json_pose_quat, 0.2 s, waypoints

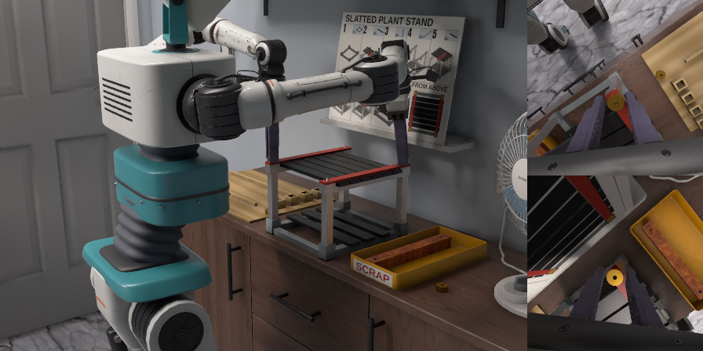R 614 -104 211, 16 1 -99, -68 -72 -12, 34. L 363 101 208, 0 0 -100, 38 92 0, 34. Base. Camera -528 -1361 642, 49 83 -27, 86 -51 -2
{"right": {"position": [0.614, -0.104, 0.211], "rotation": [0.035, -0.925, 0.372, -0.073], "gripper": 0.034}, "left": {"position": [0.363, 0.101, 0.208], "rotation": [0.002, -0.195, -0.981, -0.001], "gripper": 0.034}, "base": [0.000, 0.000, 0.000]}

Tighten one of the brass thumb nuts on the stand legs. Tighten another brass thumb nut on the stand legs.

{"right": {"position": [0.614, -0.104, 0.212], "rotation": [0.028, -0.955, 0.287, -0.076], "gripper": 0.023}, "left": {"position": [0.363, 0.102, 0.208], "rotation": [0.001, -0.101, -0.995, -0.001], "gripper": 0.023}}
